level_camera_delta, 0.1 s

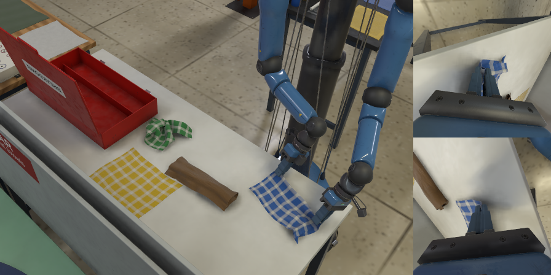R 308 1268 1042, -48 84 -24, 75 54 39, 2. L 415 1266 831, -48 84 -24, -75 -54 -38, 11. Base. Camera 1305, 2 72 69, 100 -3 0

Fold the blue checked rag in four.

R515512508498500503498 L515512508498500503495 B500500500
